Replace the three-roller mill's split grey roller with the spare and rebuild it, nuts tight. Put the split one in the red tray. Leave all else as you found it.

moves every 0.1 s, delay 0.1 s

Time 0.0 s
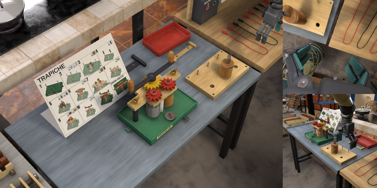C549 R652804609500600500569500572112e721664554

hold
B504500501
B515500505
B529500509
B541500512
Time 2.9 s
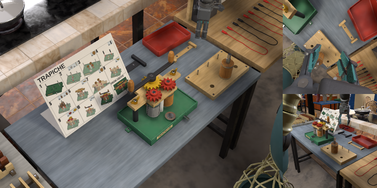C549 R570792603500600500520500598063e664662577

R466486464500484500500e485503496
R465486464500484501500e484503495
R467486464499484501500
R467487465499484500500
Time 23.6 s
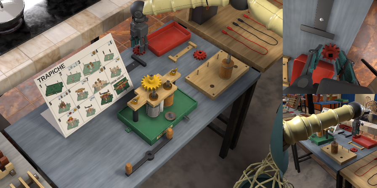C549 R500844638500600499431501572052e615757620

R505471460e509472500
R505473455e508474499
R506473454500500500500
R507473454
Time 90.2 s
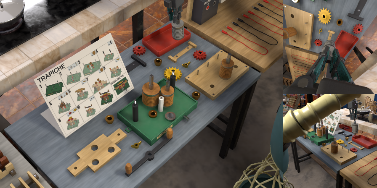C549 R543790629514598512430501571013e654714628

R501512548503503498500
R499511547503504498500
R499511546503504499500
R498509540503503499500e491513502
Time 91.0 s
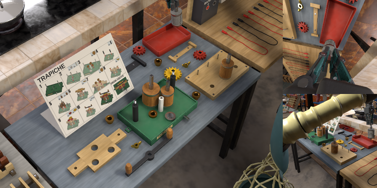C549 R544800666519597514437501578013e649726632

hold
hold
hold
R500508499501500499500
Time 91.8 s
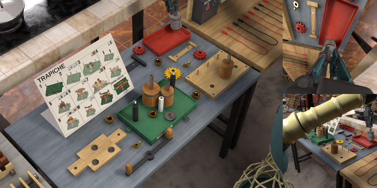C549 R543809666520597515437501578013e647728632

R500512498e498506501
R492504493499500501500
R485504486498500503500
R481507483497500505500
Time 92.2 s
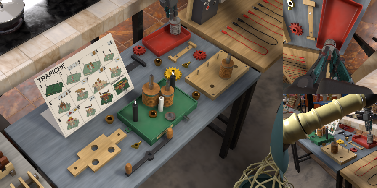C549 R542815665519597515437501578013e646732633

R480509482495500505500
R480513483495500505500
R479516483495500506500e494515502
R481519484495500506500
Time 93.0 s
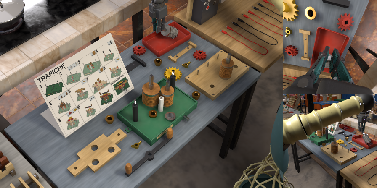C549 R525826651505600503437501577013e638741632

R497522497
R500522500e501515504
R501519501e502514504
R501517501499500501500e501510503
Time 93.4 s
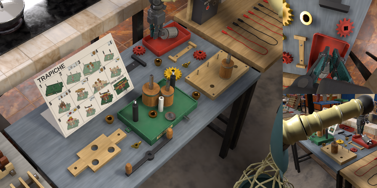C549 R522835649502600501437500577013e637746633

R500514500
R500513499
R501510499
R501505500
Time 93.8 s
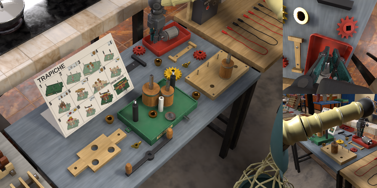C549 R522842649501600500437501577013e636749633

hold
hold
hold
R500498500
R500498500500500500500
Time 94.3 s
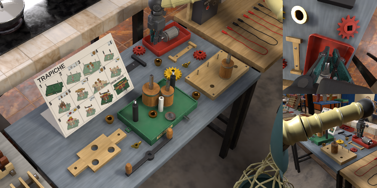C549 R523843649501600500437501577013e636750633

hold
hold
R500498499
hold
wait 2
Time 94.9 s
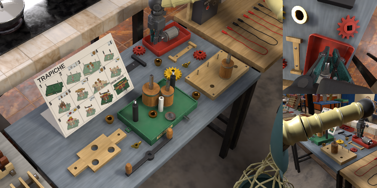C549 R523843649501600500437501577013e636750634

hold
R500500500500500500523
R499501500
hold
hold
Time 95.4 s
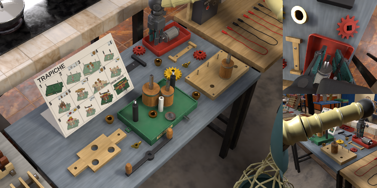C549 R522843649501600500437501577035e636750634

hold
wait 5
R501499499
hold
hold
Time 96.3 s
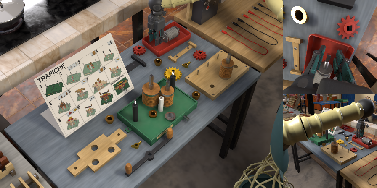C549 R523843649501600500437501577036e636750634

hold
R500486499
R503472497
R515466489e520478505
R527471480500499500506e531477510
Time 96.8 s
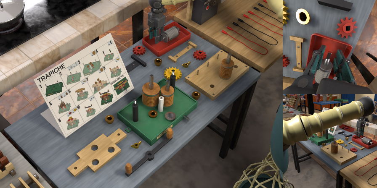C549 R523837648501600500437501577036e637746633

R535478476e536477511
R538483473500499500500e536478510
R540486471e537481509
R540485470499499499500e536483508
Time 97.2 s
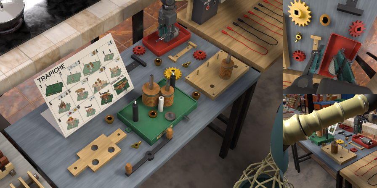C549 R537827638500600501436499576042e653736638

R540486471499498499500e535486507
R539486471e534486505
R540486470499499499500e533487504
R540485470e533488503
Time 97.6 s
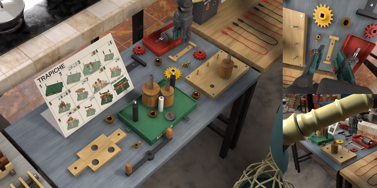C549 R554821625500600501434499575042e669729641

R540486471499499499500e532489502
R540487471e532491502
R539486471500499499500e531492501
R539486471e531493501
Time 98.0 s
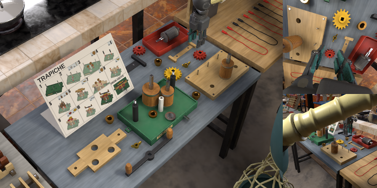C549 R572815612500600500433499574042e684724642

R540486471499499499500e531494500
R540486471499498499500e530495499
R540489471e529497499
R539492471e527498499
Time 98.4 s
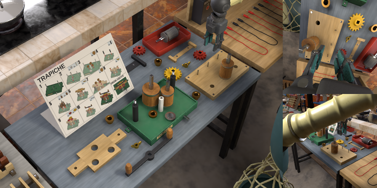C549 R589808599500600501432499573042e698721641

R534495475499499499500e522499499
R526497481e516500499
R514499490e508502500
hold
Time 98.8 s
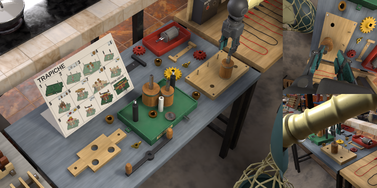C549 R604806589499600500431499572042e708720641

hold
hold
R501512499
R503525498
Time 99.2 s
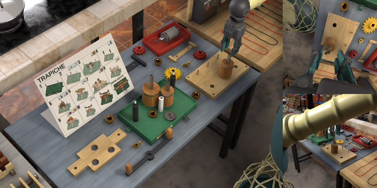C549 R604806588500600500431500572042e709720641

R502532499
R500531500e491512505
R500523500e493510504
R500513499e497506503
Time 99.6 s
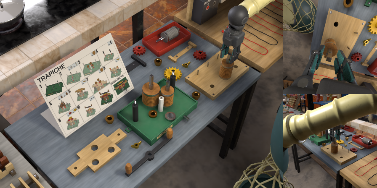C549 R605818588501600500431501572042e706724643

hold
R500501499
hold
R500500500500500500460
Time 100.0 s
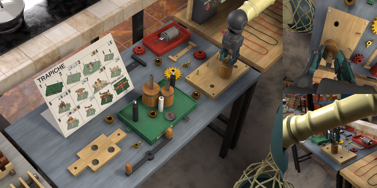C549 R605822588500600500431500572042e705726644

R500500500500500500460
R500500499500500500460
R499500499
hold
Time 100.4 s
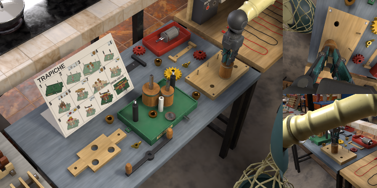C549 R605822588500600500431500572016e705726644

hold
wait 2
R500490500
R500479499
R500465498e509488494
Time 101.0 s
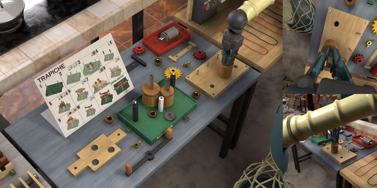C549 R605821588501600500431501572016e705725643

R498456494e506485492
R489463480500501500500e488478490
R479475464500502500500e466473488
R472484456501503500500e452473485
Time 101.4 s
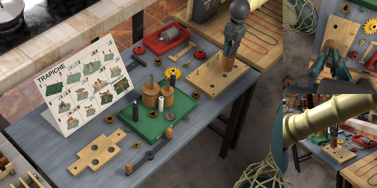C549 R605807586500600499431501572016e705718640

R470489454500503500500
R470491455500503500500
R468491457500503501500e448480479
R464491459500503501500e449485479
